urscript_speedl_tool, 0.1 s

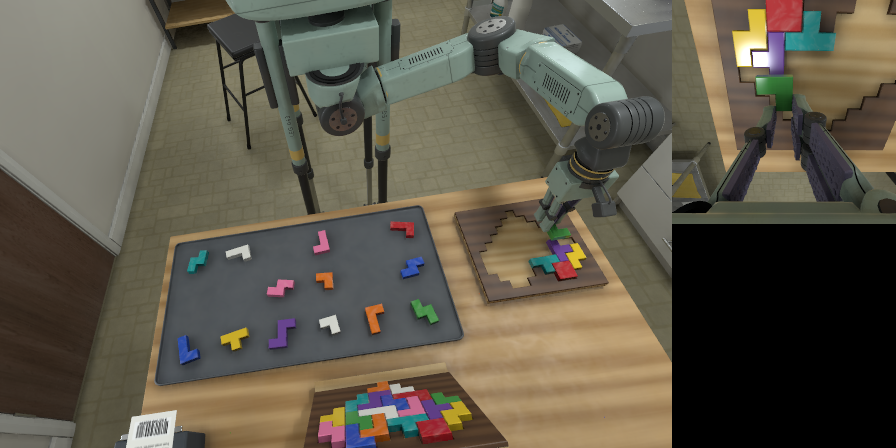R 381 635 409, -1 100 0, -99 -1 -13, 16. Base. Camera 704, -8 83 55, 100 10 0

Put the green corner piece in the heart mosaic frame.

speedl(in_tool([0.000, -0.054, 0.032, 0.00, 0.00, 0.00]), a=5)
rq_move(237)
set_base([0.000, 0.000, 0.00])
